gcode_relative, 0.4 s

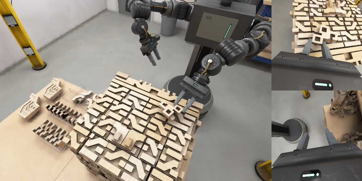R 557 -236 474, 0 57 -82, 100 0 1, 55. L 835 -10 512, 72 -23 -65, -31 -95 0, 33. Camera 1257 -6 1047, -58 -30 -76, -48 88 2

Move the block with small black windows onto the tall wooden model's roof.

T2 G91 G1 X0.2 Y-0.4 Z-6.0 A0.0 B0.0 C0.0 S0.0
